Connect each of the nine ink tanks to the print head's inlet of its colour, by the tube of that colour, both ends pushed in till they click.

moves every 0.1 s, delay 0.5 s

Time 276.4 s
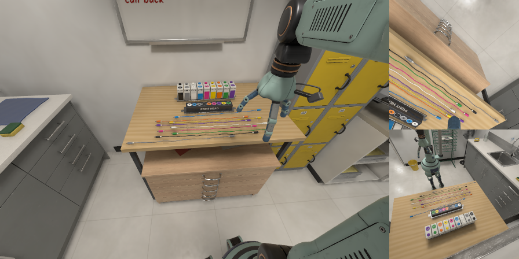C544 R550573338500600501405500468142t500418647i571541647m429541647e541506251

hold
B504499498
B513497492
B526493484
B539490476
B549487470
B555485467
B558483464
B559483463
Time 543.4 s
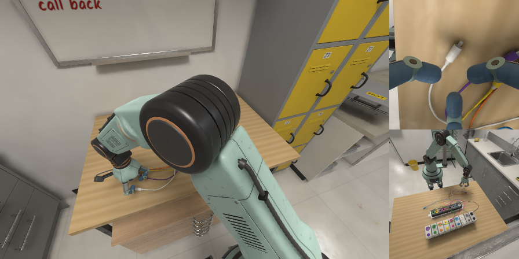C544 R433644318500600499498501600030t500477632i520512632m481511633e495530284

R500500500500458501500
R500499500500458500500
R500500500500458500500
R500500500499458500500
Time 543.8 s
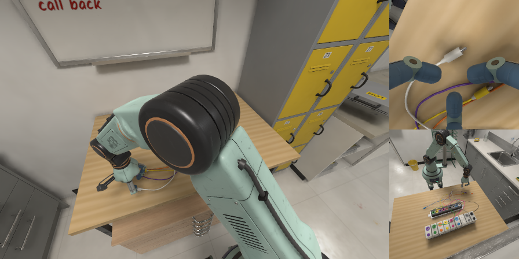C544 R433644318500600500452500588030t500477632i520512632m481511633e494530284

R500500500499458500500
R499500500500458500500
R499500499500458500500
R500500499500458500500
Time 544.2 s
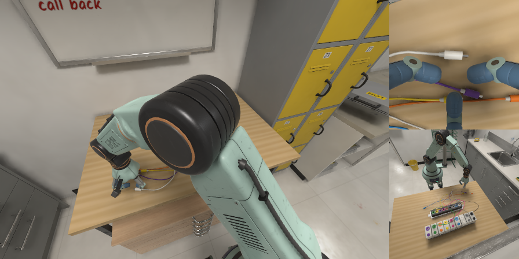C544 R433644318500600500409500541030t500477632i520512632m481511633e495530284

R500500500500458501500
R500500500500458501500
R500500500500458500500
R499500500500459500500
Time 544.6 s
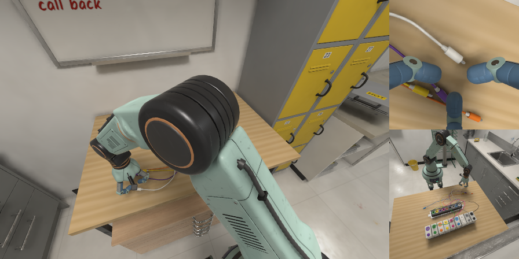C544 R432644318500600499402500479030t500477632i520512632m481511633e494530284

R499500499500464500500
R499500499500471500500
R499500499500480500500
R499500499500487500500
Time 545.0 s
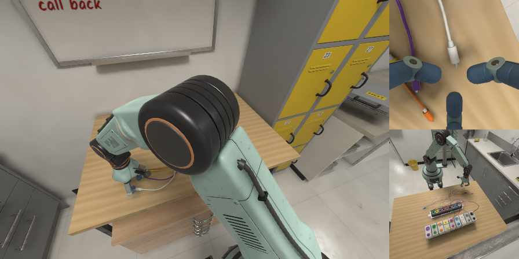C544 R432644318500600500435500424030t500477632i520512632m481511633e494530284

hold
hold
R500500500500500500500
hold
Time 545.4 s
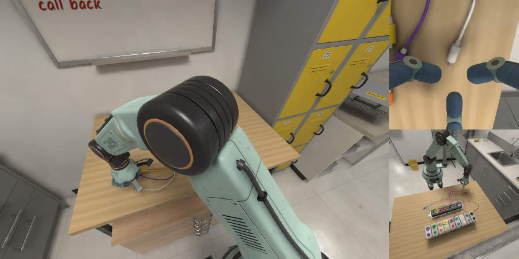C544 R432644317500600500483500401030t500477632i520512632m481511633e494530283

R501502500
R505507500
R509514499
R513522498
R514528497
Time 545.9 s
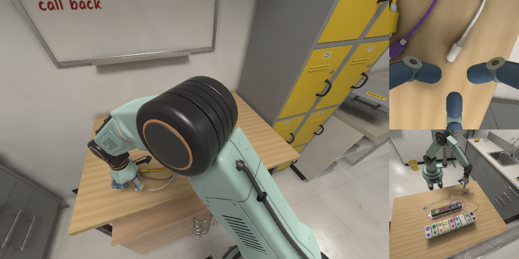C544 R432644317500600500495500400030t500477632i520512632m481511633e494531283

R510525498500499501500
R504518499t500506500i496497500m505497500
R501511500500500500500t500502500i499499500m501499500
R501508500t500502499i497498499m504497498
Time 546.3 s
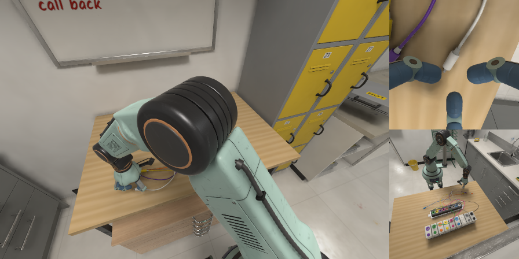C544 R435648317500600500495500400030t500477632i520512632m481511633e494531284

R500506500t500504500i496498500m504497500
R500504500t500504500
Ri497498501m504498501
R500501500t500503500i496498500m504498500
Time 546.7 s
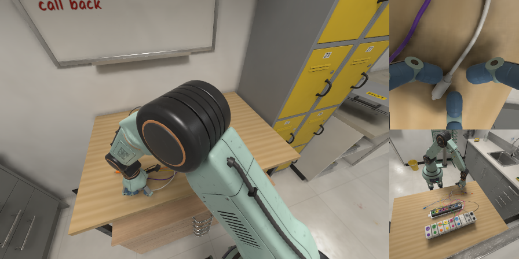C544 R438658316499600500496500400025t500480633i518510632m483510633e492533286

R500502500t500504500i496498500m504498500
Rt500499500i496498500m500500501
Ri496498500m499500500
Ri496498500
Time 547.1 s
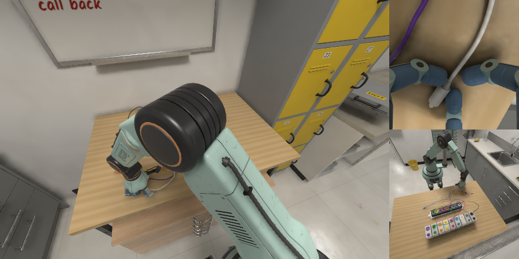C544 R438660316500600500496500400017t500484632i515508632m486508632e491535287

Ri496498500
Ri496498501
Ri496498501
Ri496497501
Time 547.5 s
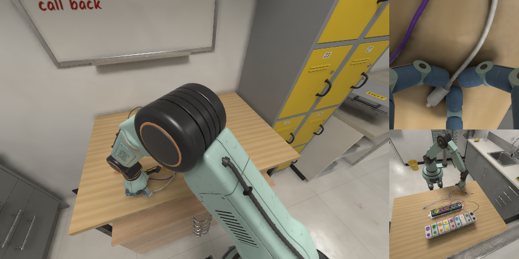C544 R438660316500600500496500400011t500485632i511506632m489507632e491535287

Ri496497500
Ri496497500
Rt500502500i499499499m502499499
Rt500504499i497498497m505498498
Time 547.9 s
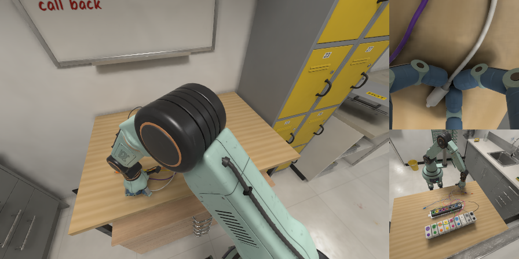C544 R438660316500600500496500400009t500484632i506504632m488507632e491535287

Rt500506497i495497494m507496495
Ri494496495m507496496
Rt500505498
hold
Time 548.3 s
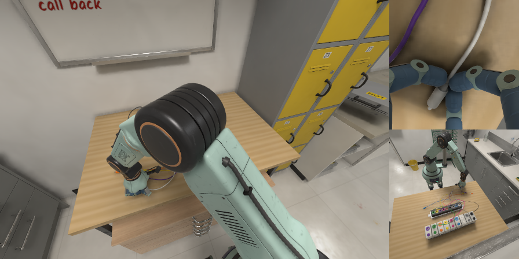C544 R438660316500600500496500400006t500483632i502502632m488507632e491535287

hold
R500495503500501500500
R500488507500504501500t500505498
R500479512499510503500t500504499i495497497m504497498
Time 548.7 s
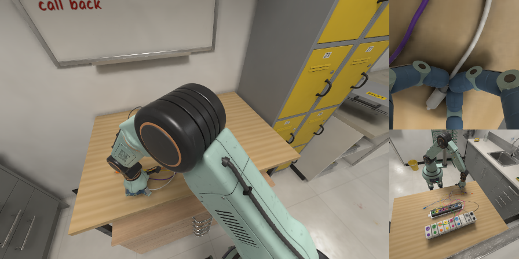C544 R438660316500600500496500400003t500485631i502502631m490506631e491535287

R501472516498516505500
R501468520498523507500
R501468522497528509500t500504498
R502470524496530510500
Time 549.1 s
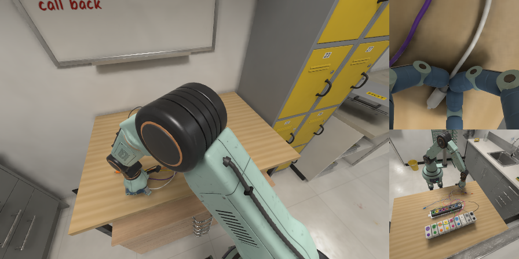C544 R438659317500600500494500400003t500486632i502502632m491506631e492535287

R502472526496531510500i494496495m505496496
R502474529495532510500
R501476530495531510500t500505497m506496496
R501477532494531510500t500506497i493495495
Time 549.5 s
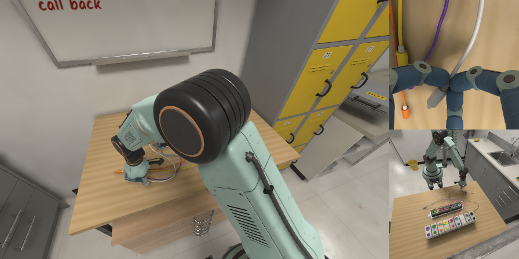C544 R438646325490600499466495406003t500486633i502502633m490506632e498529287

R502478532493531510500i493495494m506496496
R502478533493531511500
R501477534493531512500i492495494
R502478534492530512500
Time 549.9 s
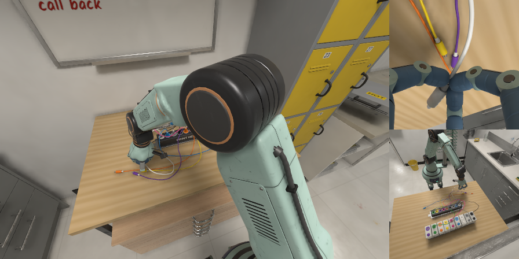C544 R439634337474597500429481433003t500486633i502502633m491506632e507525288

R502478534491529513500m506496496
R501479536490529513500
R501481537490529513500
R502483538490528514500t500506496
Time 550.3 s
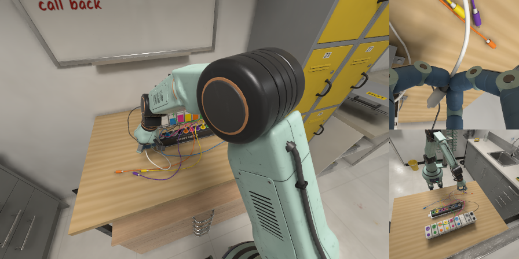C544 R439624351460591506411463475002t500486633i502502633m491506632e513524290

R502485540489527515500
R502489542488527515500
R502491542487527516500
R502493543487526517500
